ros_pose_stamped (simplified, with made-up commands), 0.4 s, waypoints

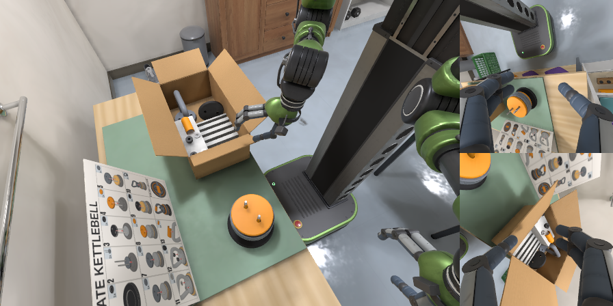R 389 -28 275, 66 -30 -69, 59 -35 73, 60, tips 0 -39 146, 12 38 147, -12 38 147. L 264 390 263, -15 -40 -90, 30 85 -43, 70, tips 0 44 145, 12 -43 147, -12 -43 147. Base. Camera 575 333 776, -18 -52 -83, -92 40 -5
right_pose: {position: {x: 0.3890, y: -0.0284, z: 0.2752}, orientation: {x: 0.790, y: 0.467, z: 0.226, w: 0.326}}
right_gripper: {position: 0.0599}
right_thumb: {thumb_x: 0.0000, thumb_y: -0.0389, thumb_z: 0.1458}
right_index: {index_x: 0.0115, index_y: 0.0379, index_z: 0.1467}
right_middle: {middle_x: -0.0115, middle_y: 0.0382, middle_z: 0.1466}
left_pose: {position: {x: 0.2642, y: 0.3903, z: 0.2634}, orientation: {x: -0.167, y: -0.961, z: 0.216, w: 0.038}}
left_gripper: {position: 0.0695}
left_thumb: {thumb_x: 0.0000, thumb_y: 0.0439, thumb_z: 0.1455}
left_index: {index_x: 0.0115, index_y: -0.0428, index_z: 0.1467}
left_middle: {middle_x: -0.0115, middle_y: -0.0428, middle_z: 0.1467}
base: {forward: 0.0000, left: 0.0000, turn_left: 0.000}

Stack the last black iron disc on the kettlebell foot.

right_pose: {position: {x: 0.4176, y: -0.1852, z: 0.2885}, orientation: {x: 0.913, y: 0.286, z: 0.125, w: 0.262}}
right_gripper: {position: 0.0596}
right_index: {index_x: 0.0115, index_y: 0.0385, index_z: 0.1465}
right_middle: {middle_x: -0.0115, middle_y: 0.0382, middle_z: 0.1465}
left_pose: {position: {x: 0.2643, y: 0.3904, z: 0.2634}, orientation: {x: -0.167, y: -0.961, z: 0.215, w: 0.038}}
left_gripper: {position: 0.0700}
left_thumb: {thumb_x: 0.0000, thumb_y: 0.0440, thumb_z: 0.1455}
left_index: {index_x: 0.0115, index_y: -0.0431, index_z: 0.1467}
left_middle: {middle_x: -0.0115, middle_y: -0.0431, middle_z: 0.1467}
